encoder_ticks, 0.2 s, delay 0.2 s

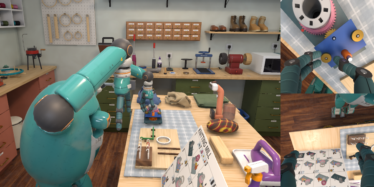R joints 118 88 -59 117 130 -112 -23, 307 -257 1218, 0 0 -100, 0 100 0, 126, tips 0 -75 146, 12 74 147, -12 74 147. L joints 54 107 -48 117 -77 77 -10, 355 438 965, 0 0 -100, 79 -61 0, 26, tips 0 23 145, 12 -21 146, -12 -21 146. Torso joints 469. Base. Camera 435 -989 1540, -9 95 -30, 100 9 1
3392,3050,1379,3381,3526,776,1781,126,0,-75,146,12,74,147,-12,74,147,2660,3271,1502,3374,1170,2923,1933,26,0,23,145,12,-21,146,-12,-21,146,469,0,0,2048

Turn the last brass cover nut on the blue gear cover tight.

3392,3051,1379,3382,3526,776,1781,126,0,-75,146,12,74,147,-12,74,147,2648,3272,1512,3370,1171,2921,2511,27,0,23,145,12,-21,146,-12,-20,146,469,0,0,2048
